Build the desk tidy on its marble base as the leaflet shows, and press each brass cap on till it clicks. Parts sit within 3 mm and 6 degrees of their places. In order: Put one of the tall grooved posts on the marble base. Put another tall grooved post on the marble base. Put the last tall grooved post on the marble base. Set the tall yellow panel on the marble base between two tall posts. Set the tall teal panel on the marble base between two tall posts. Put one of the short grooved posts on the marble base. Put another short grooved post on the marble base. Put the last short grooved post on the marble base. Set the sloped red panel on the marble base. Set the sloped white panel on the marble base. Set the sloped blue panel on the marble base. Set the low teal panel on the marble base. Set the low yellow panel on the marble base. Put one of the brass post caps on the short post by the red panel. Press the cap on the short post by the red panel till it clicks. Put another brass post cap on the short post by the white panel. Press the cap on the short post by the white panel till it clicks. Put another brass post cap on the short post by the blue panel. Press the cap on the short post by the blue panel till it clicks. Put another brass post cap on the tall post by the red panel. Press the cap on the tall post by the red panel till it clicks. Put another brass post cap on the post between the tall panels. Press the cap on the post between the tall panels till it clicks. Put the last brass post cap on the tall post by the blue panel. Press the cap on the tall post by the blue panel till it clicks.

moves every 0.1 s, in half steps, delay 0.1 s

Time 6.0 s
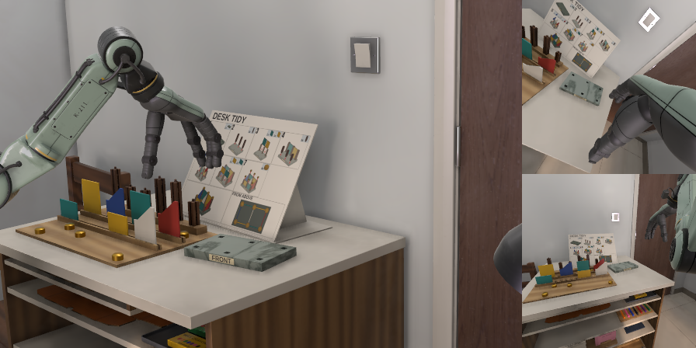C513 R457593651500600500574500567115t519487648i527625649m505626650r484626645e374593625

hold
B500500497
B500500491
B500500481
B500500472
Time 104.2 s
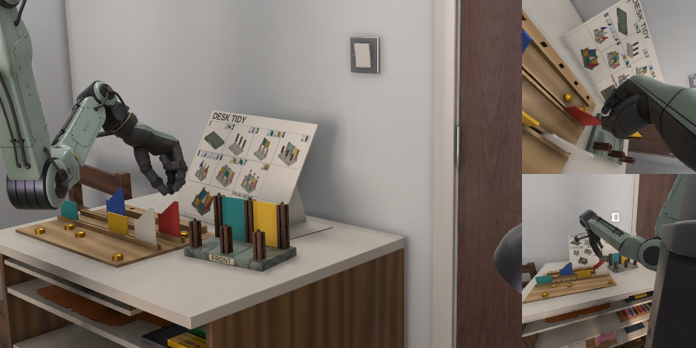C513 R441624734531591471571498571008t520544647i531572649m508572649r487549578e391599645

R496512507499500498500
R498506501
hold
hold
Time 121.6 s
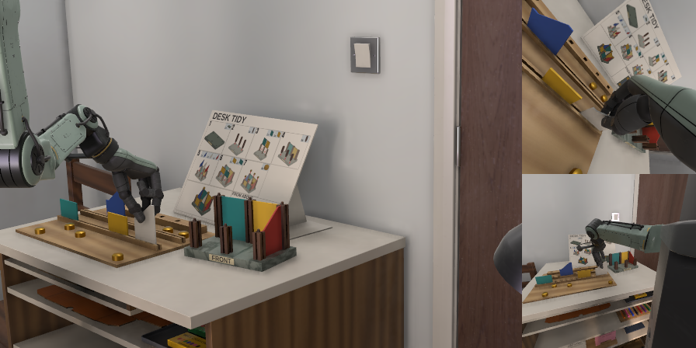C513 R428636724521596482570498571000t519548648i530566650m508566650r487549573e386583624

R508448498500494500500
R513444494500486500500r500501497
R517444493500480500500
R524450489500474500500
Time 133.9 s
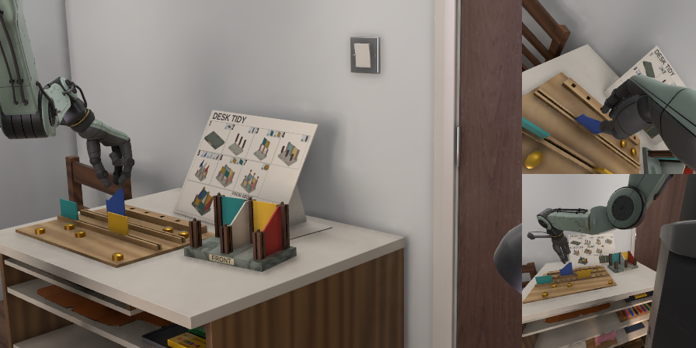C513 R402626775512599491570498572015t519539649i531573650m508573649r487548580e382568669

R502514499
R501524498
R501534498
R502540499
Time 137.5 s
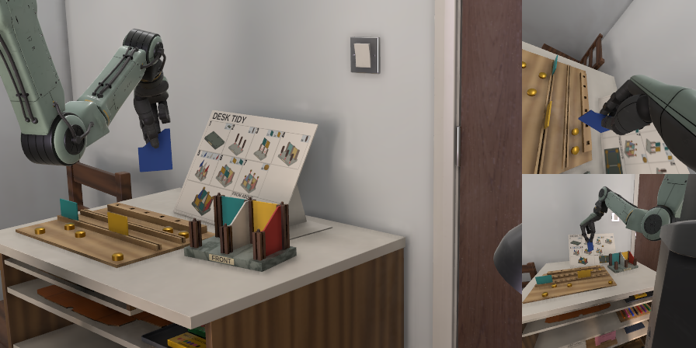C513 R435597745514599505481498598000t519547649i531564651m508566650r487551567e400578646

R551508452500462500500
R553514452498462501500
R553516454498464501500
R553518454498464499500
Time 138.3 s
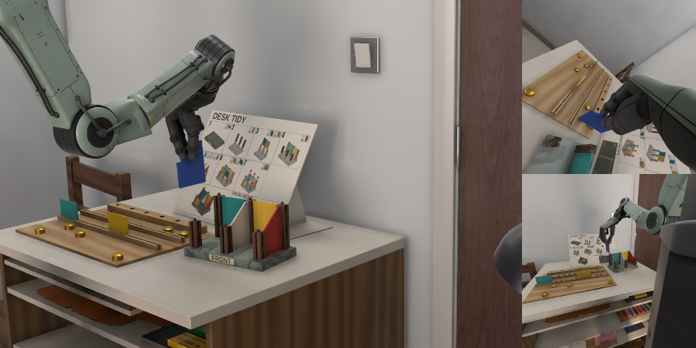C513 R458603725509599512431498573000t519547649i531564651m508566649r487551567e416574645

R537514469500476500500
R528516475498480499500
R517514485498488499500
R507508494
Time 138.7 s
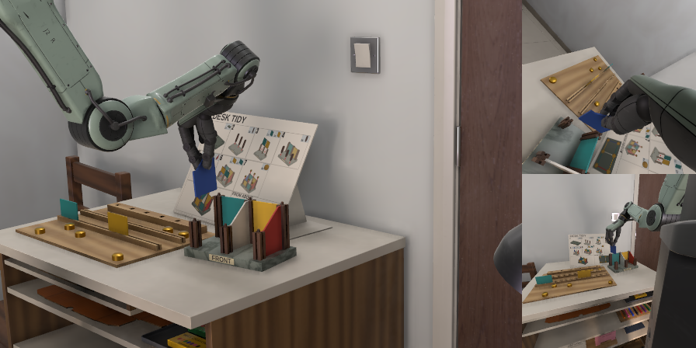C513 R465606719507599513420498559000t519547649i531564651m508566649r487552567e423571646

R501504498500498500500
hold
hold
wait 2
R498502501501504502500
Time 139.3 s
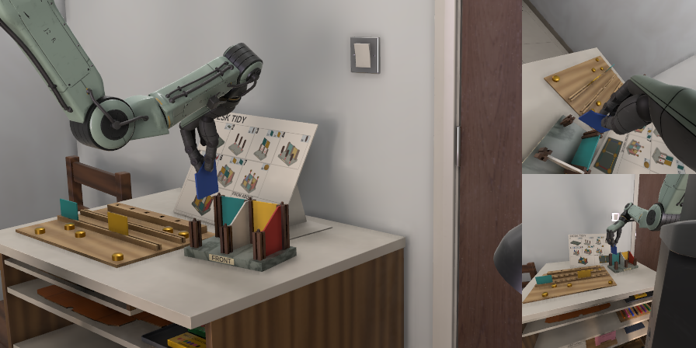C513 R466607718507599513419498558000t519547649i531564651m508566649r487552567e424571646

R499504502502508506500
R501508502504510507500
R502512501504510507500
R500514500
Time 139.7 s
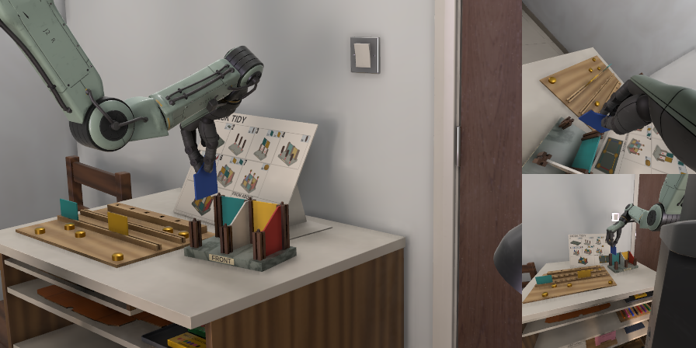C513 R465608719504599514422494562000t519547649i531564651m508566649r487552567e424571645

R500514500
R500510500
R500506500
R500504500
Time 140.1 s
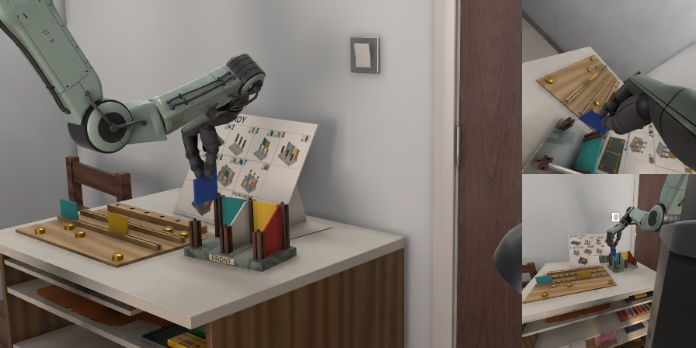C513 R465611719503599515424492564000t519547649i531564651m508566649r487552567e423572644

hold
hold
R499512498
R499526498
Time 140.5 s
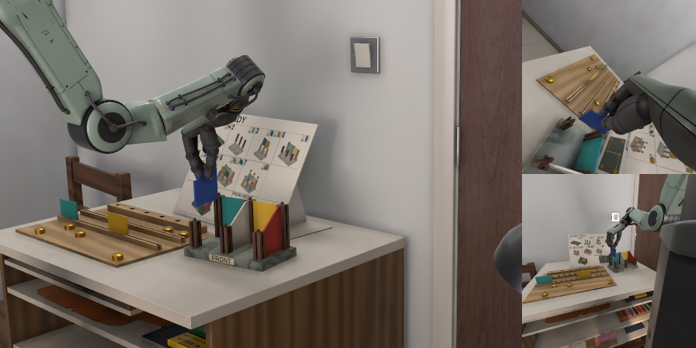C513 R465611719503599515423492564000t519547649i531564651m508566649r487552567e423572644

R500532500
R500530500
R500526500
R500518500
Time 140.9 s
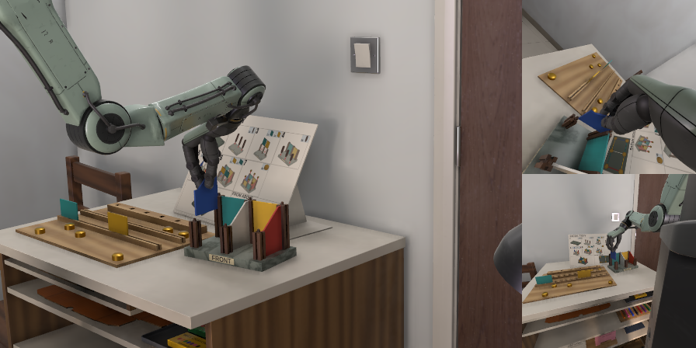C513 R465618719503599515423492564000t519547649i531564651m508566649r487552567e422572644

R500514500
R500510500
hold
hold
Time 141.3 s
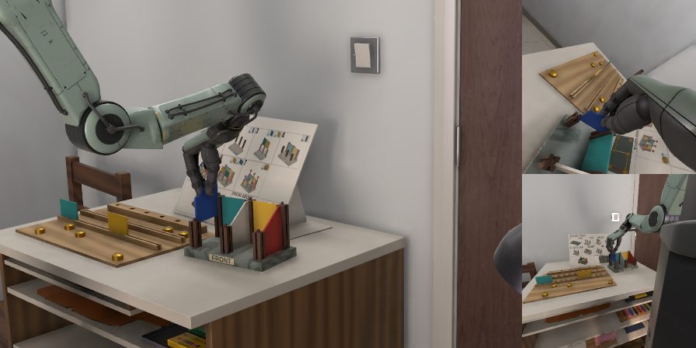C513 R465621719503599515423492564000t519547649i531564651m508566649r487552567e422572643

hold
R499508498501500502500
R499518498
R500534500
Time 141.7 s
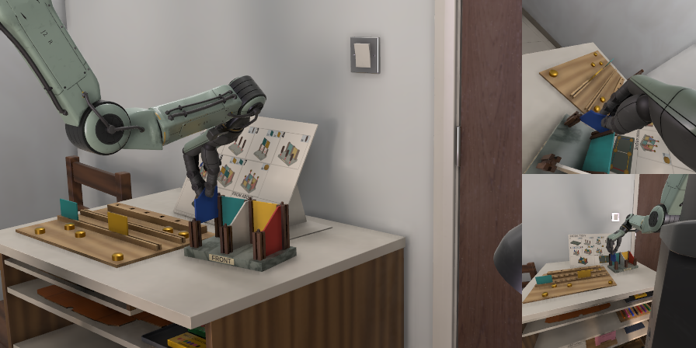C513 R465623719502599515424492564000t519547649i531564651m508566649r487552567e422572643

R500546500
R500548500
R500542500
R500526500
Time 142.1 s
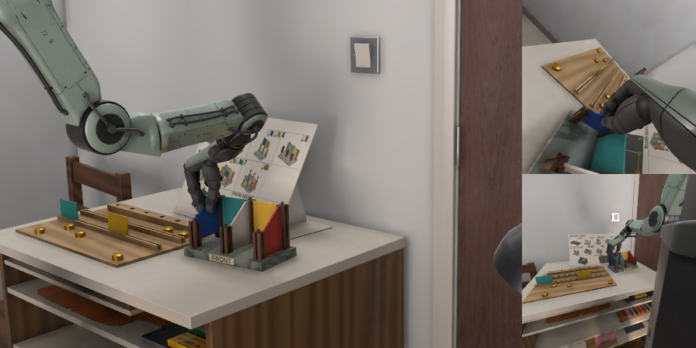C513 R465632719502599515424492564000t519547649i531564651m508566649r487552567e422572643

R500512500t502512496i498493497m500494497
Rt501504499i499498499m500498499
Rt500499500i500501500m500501500
hold
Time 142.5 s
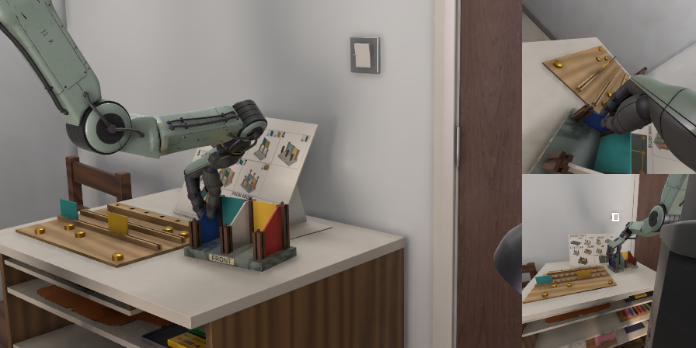C513 R465634719502599515424492564000t519546649i531565651m508566650r487552567e423572644

Rt500499500i500501500m500501500
Ri500501500m500501500
Rt500497500i500503500m500503500
Rt501494499i500507499m500507500r500499503
R500500500m500506500r500499506
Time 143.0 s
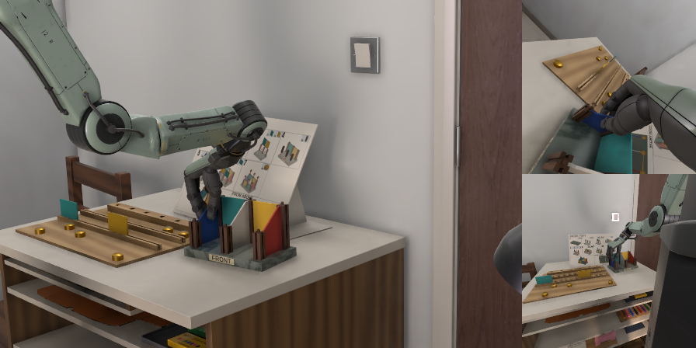C513 R465635719502599515424492564004t519544649i531566651m508568650r487552567e422572643

Rt500497499m500503500r500499506
Rr500499507
Rt500501500m500498500r500499506
Ri500499500r500498505
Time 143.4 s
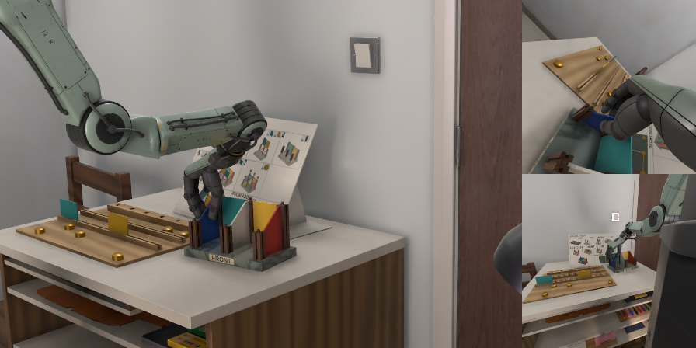C513 R465635719502599515424492564014t519539648i531573650m508574650r487550574e422572643

hold
hold
R500490500t500499500i500501500m500501500
R500476500
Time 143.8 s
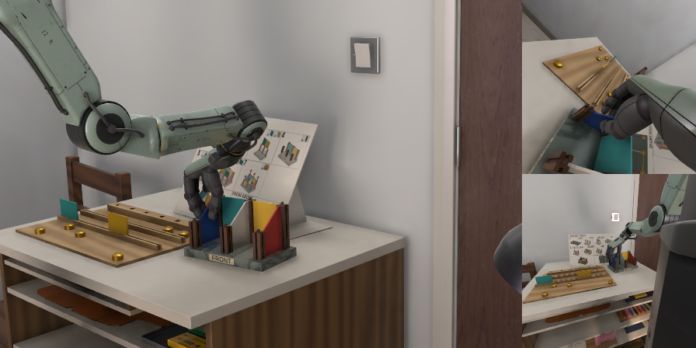C513 R465635719502599515424492564012t519540648i531572650m508572650r487548579e422572643

R500456500
R496442501500502500500
R486440508500508500500
R474446518498514501500
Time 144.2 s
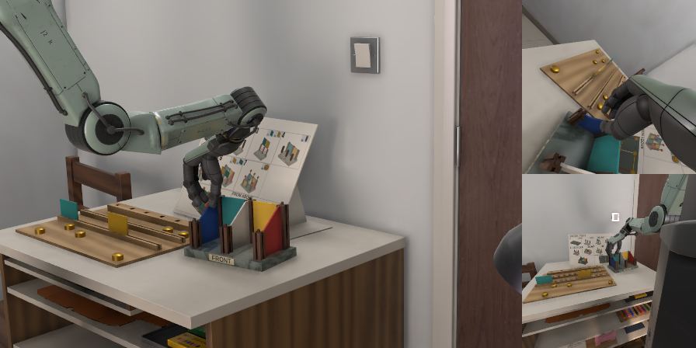C513 R465626719502599515424492564014t519539648i531573650m508573650r487548579e422572643

R456464529499522502500
R443486539499528502500
R432502546499532502500
R425510550499536502500
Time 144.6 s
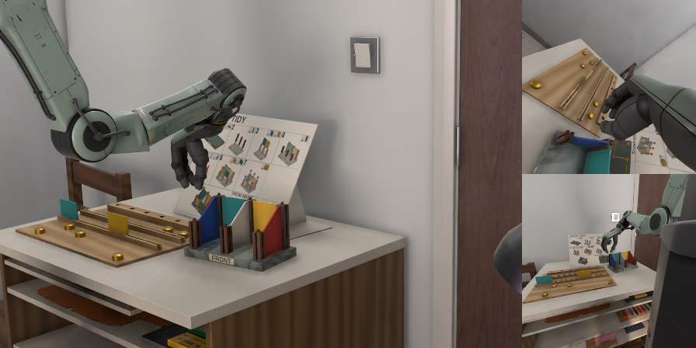C513 R457618725504599513435492576014t519539648i531573650m508573650r487548579e414576641

R421514552499538502500
R422514553499538502500
R424512553499538502500
R424512553499538502500
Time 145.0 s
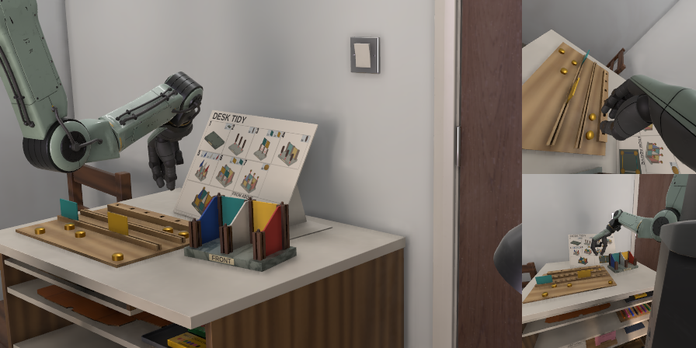C513 R440620736505599510459493591015t519539648i531573650m508573650r487548579e402579638

R424514553499536502500
R423514551501536502500
R425512550501536502500
R429512549501534502500
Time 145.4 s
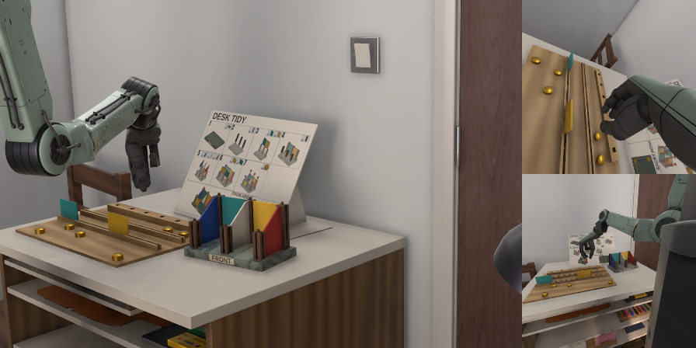C513 R423623747506600506486495599015t519539648i531573650m508573650r487548579e394581637

R429512549501536502500
R425512552501536502500
R424512553501536504500
R423512551501538504500
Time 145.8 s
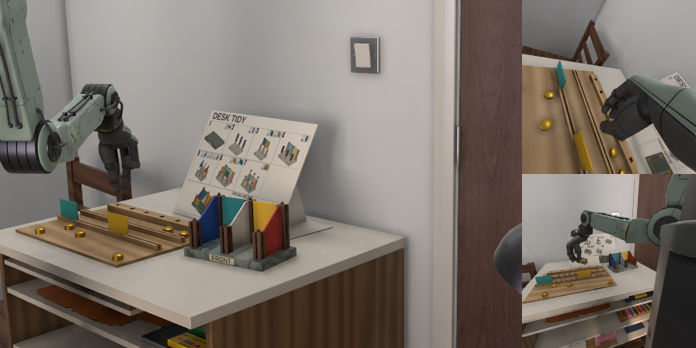C513 R407626758506600504513495599015t519539648i531573650m508573650r487548579e389580642

R424512553501538504500
R425512552501536504500
R425512550501536504500
R425510550501538504500
